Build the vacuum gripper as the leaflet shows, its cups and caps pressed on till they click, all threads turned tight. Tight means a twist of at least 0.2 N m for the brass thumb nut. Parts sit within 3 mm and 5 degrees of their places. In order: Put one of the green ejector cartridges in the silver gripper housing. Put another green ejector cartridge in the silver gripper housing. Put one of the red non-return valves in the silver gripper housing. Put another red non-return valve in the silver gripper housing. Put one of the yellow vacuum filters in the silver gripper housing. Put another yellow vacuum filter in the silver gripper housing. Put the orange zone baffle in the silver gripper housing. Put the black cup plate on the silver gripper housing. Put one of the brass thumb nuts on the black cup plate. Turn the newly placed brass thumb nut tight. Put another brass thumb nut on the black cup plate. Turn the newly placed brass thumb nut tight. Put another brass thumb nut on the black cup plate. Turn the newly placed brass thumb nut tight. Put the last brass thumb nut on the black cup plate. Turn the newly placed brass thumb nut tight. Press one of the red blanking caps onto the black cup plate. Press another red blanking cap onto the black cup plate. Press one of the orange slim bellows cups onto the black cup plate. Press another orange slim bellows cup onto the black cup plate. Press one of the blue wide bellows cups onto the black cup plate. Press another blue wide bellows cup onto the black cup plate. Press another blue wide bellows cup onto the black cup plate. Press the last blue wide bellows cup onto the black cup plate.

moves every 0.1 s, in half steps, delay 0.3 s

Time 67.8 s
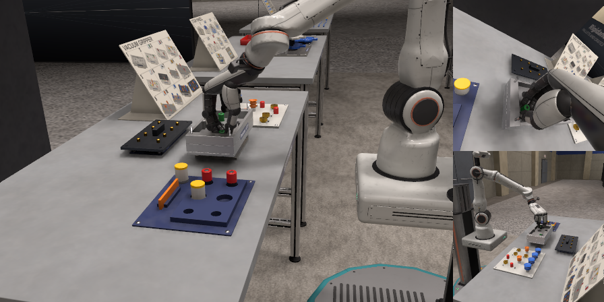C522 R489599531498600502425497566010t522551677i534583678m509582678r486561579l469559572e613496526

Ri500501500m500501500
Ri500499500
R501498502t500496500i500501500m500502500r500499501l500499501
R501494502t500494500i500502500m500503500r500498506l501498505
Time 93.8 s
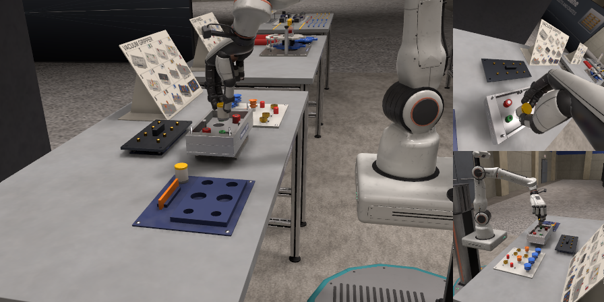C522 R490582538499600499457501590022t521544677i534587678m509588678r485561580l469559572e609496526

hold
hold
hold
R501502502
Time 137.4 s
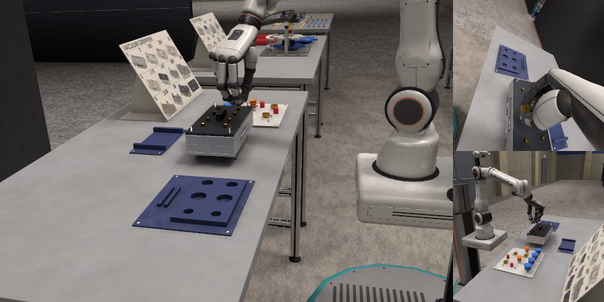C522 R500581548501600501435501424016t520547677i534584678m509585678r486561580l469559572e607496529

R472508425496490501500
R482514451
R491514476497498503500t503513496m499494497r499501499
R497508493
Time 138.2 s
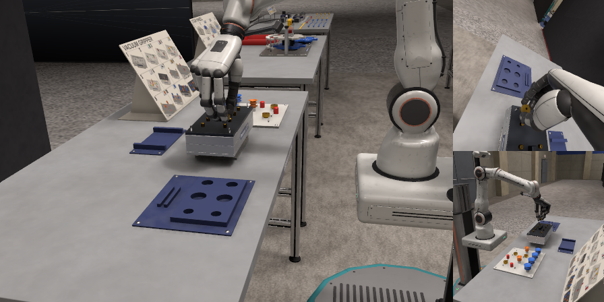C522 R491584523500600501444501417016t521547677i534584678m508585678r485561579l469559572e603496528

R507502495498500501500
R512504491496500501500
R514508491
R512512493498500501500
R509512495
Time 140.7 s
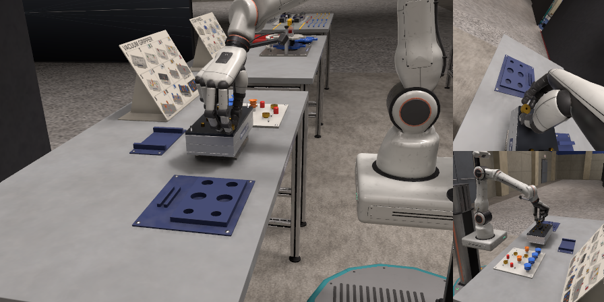C522 R493591520499600498443498418022t521543677i534587678m508587677r485561579l469559572e604496528

R499498498t500498500i500503500m501503501l500500503
R494498489504500499500t500498500r500500503l501500502
R495500476t500496500i500505500m500505500l501499504
R505500462502500499500i500503500r500500503l501500502
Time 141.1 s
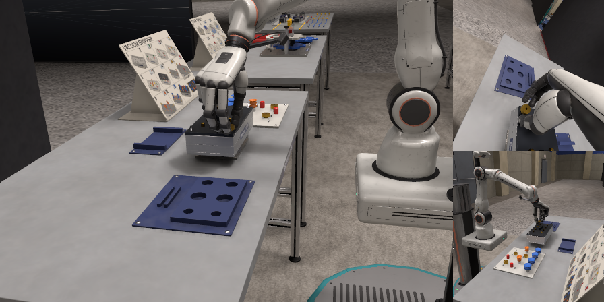C522 R493591520499600498443498418031t521540677i534592678m508592677r486557587l470556579e604496528

R504498454t501498499i500504500m500504499r500500503l500500503
R488496451i500503500m500503500r500500503
R469498463t501504498i500504500m500505500
R455498483i500503500
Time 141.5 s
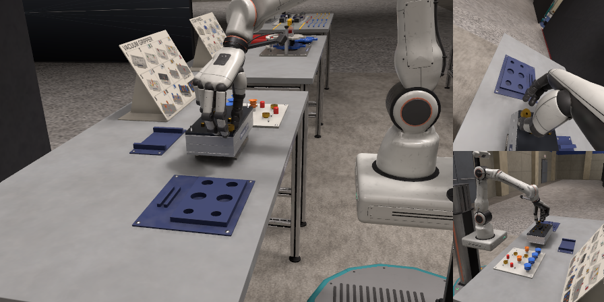C522 R493591516500600500443500418044t520531677i534597678m509597678r486557591l470555583e604496528

R453498507t495501499i500505500m500505500
R464498528t491498500
R485500540t491492500i500505500m500505500
R509500541t493489501
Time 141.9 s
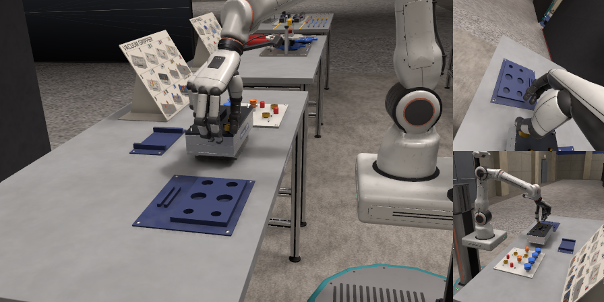C522 R488591508501600500443501418048t528532676i534601678m509602678r486557594l469555585e600496527

R526500529t496485501i500504500m500504500
R540500511t500485501i500503500m500503500
R540498487t502489501i500504500m500503500
R529498468t505492501i500504500m500503500
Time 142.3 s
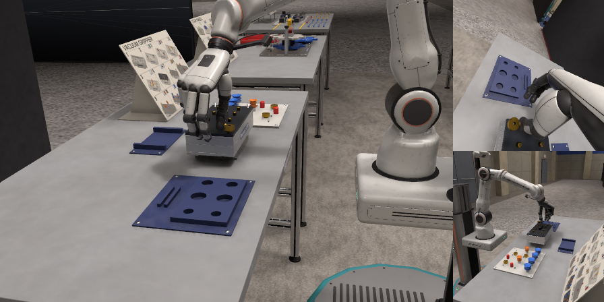C522 R483591513501600500443500418050t519534675i534606678m509606678r486557594l469555585e596497529

R507498457t505494500i500505500m500505500
R487498454t505499500
R470498466t503503500i500503500m500503500
R458498486t500509500
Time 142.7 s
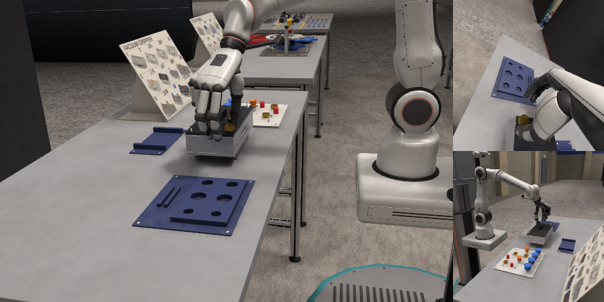C522 R491591512500600500443500418076t517513677i534611678m509610678r486557594l469555585e603496528

R457498510t495512500
R465498532t491512500
R481498546t488511500
R502500552t485501500
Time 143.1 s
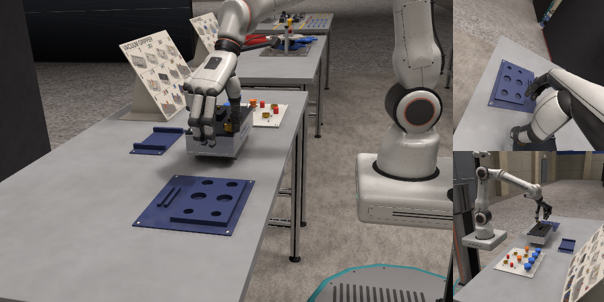C522 R486591505501600500443501418085t531508676i534615678m509615678r486557594l469555585e599497527

R527502539t485492500
R544502520t489486501
R545502496t495484501
R537500473t503487501
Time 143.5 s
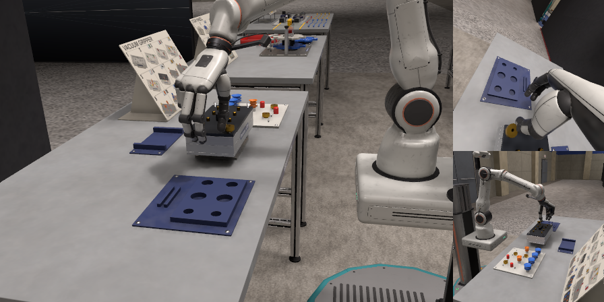C522 R482590510501600500442500418063t527531675i534615678m509615678r486557594l469555585e595497528

R517498460t507493501
R495498457t511501501
R473498467t513510502
R458498484t509517501
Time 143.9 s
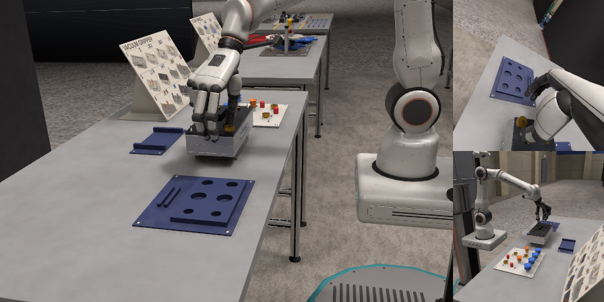C522 R490591512499600500444500417082t507512675i534615678m509615678r486557594l469555585e602496528

R455498506t501522500
R464498530t493520500
R483498545t491514500
R507500548t488502500
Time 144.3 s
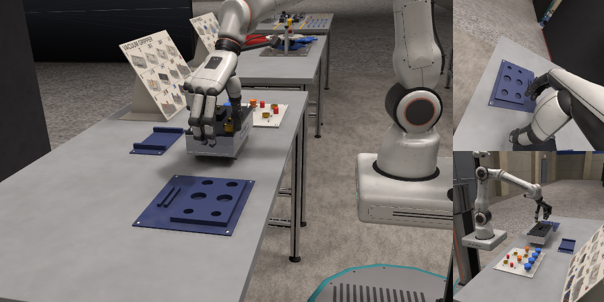C522 R486591505501600500443501418089t531505677i534615678m509615678r486557594l469555585e599497527

R528502536t490495500
R541502519t492487501
R543502495t498483501
R537500473t505482502
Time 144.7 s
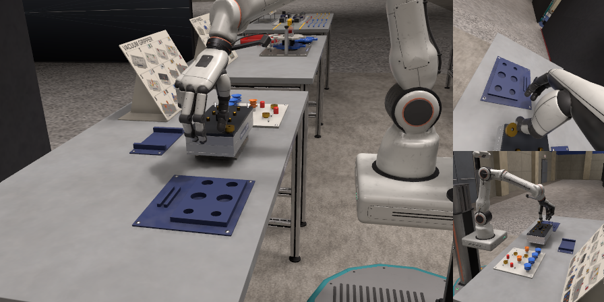C522 R482590511500600500443500418059t525534675i534615678m509615678r486557594l469555585e595497528

R521502460t510487501
R500502455t515497502
R478500465t518508502
R461498481t514516501
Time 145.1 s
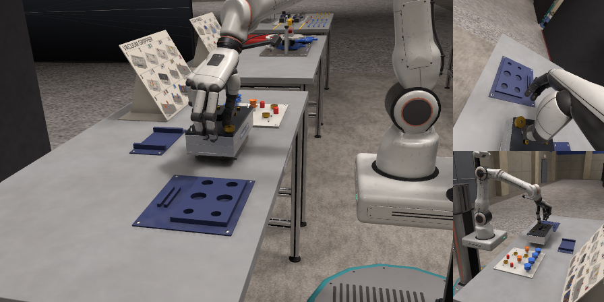C522 R489590512499600500444500417078t505515675i534615678m509615678r486557594l469555585e602496528

R455500506t504521500
R464500528t497518500
R482498543t489513500
R505498549t487503500
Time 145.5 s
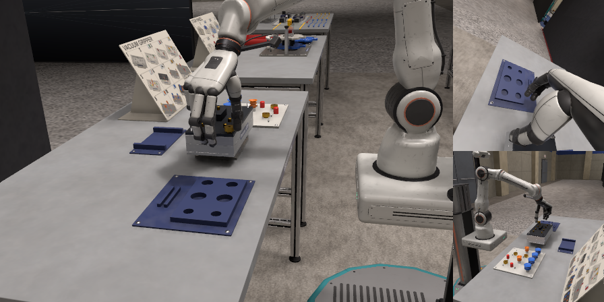C522 R487591505501600500443501418088t531506677i534615678m509615678r486557594l469555585e599497527

R528500536t489495500
R542500521t490485501
R541502508t496479502
R527504505t503472503
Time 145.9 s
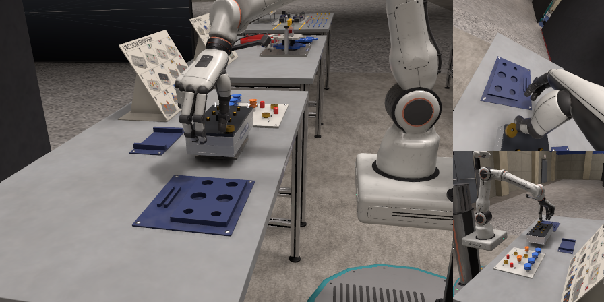C522 R482590511501600499443500418058t528536675i534615678m509615678r486557594l469555585e595497528

Rt507471503
R509508501t511479502
Rt510491501
Rt505504501
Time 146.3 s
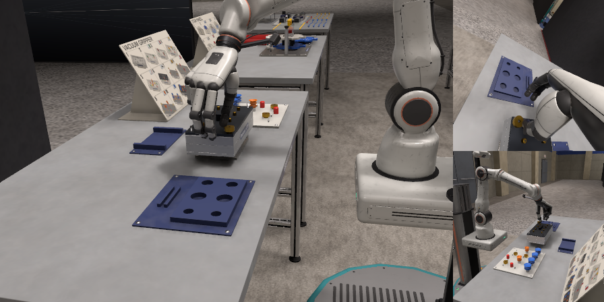C522 R487590514499600500444499417061t509533673i534615678m509615678r486557594l469555585e600496528

Rt501510500
Rt499510500
R504498482t499506500
R509498456t499501500i500499500m500499500
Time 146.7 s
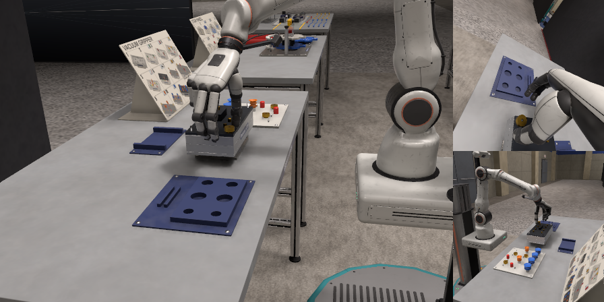C522 R489591514500600500443500418086t523507677i534615678m509615678r486557594l469555585e601496528

R511492455t501501500i500493500m500493500
R512482474500498500500t501502500i500488500m500488500
R507478497501492502500i500488500m500488500
R506484511498486501500i500488500m500488500
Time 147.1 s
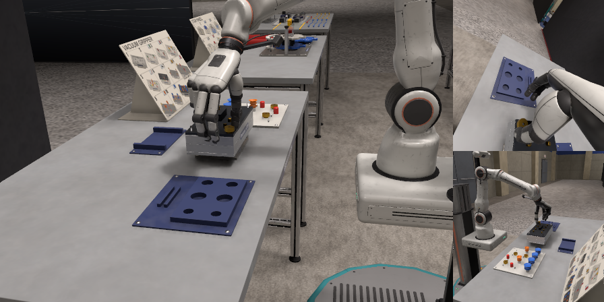C522 R490591510500600500443500418086t520507676i534615678m509615678r486557594l469555585e602496527

R504492518497482499500t500504500i499500500m500499500
R503498520499478498500t501515499i499497499m499497498r500500498l501500498
R504500522500478500500t500505500i500496500m500496500r500500501l501500500
R505502524500478500500t500506500i501496500m500495500r500500501
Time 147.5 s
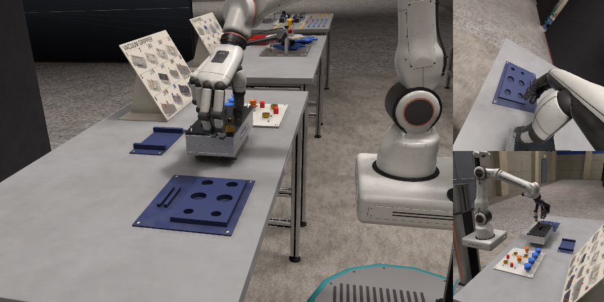C522 R491588507500600501447500415072t521510677i534603678m509603678r486557594l469555585e603496527

R505500524500476500500t500506501i501497501r500500501
R505500524499476498500t500514500i500497500m500498500
R504500522501476497500t500514500m500498500
R504502522501478497500t500514500
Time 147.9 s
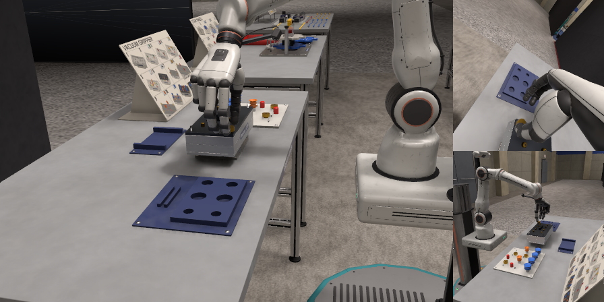C522 R492587512499600500463500407057t522518676i534597678m509596678r486557594l470555584e598497528

R505500519499480498500t500507499i499495499m500496499r500500499l500500499
R504500518499482498500t499500500i500499500m500500501r500499500l500501500
R504504516502484499500t500503500m500501500r500500501l500500501
R502512510502490499500t500509498i500498499m500497499r500500499l500500499
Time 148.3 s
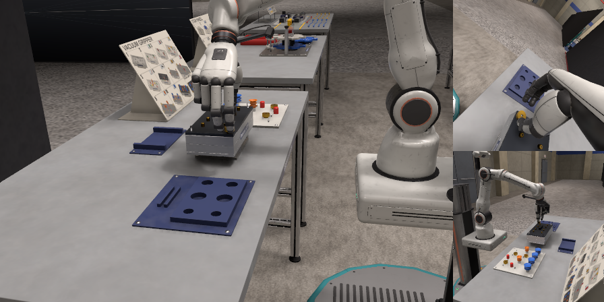C522 R493588517499600500480500402039t522533677i534594678m509594678r486557594l470555585e592498530

R502516506499494498500t500501500i500501500m500501500r500500499l501500500
R503514501t500500501r500501500
R503510501t500497501m500502501r500500501l500500501
hold
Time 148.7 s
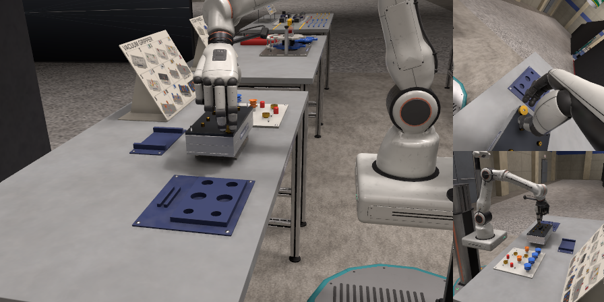C522 R493589520499600500491500400032t522539676i533592678m509593678r486557594l470555585e588499532

Rt500501500
hold
Rm500499500
Rt500505500i500496500m500495500
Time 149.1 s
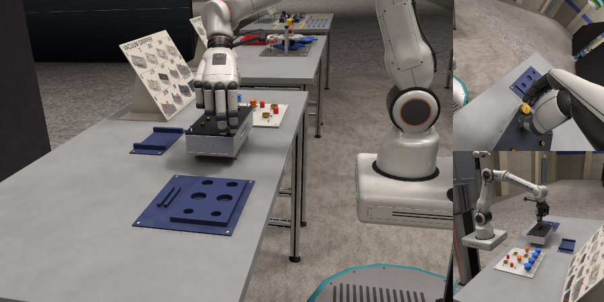C522 R493591520500600500492500400033t521539677i533593678m509593678r486557594l469556585e587499532

R504502499500502500500m500495500
R504502499500526500500t500506500i500496500m500495500
R504502499500558500500t500505500i500496500m500495500
R504502500501578502500t501505500i500496500m500495500
R506502498499584503500t502500500i500496500m500495500
R506502498499578503500i500495500m500498499
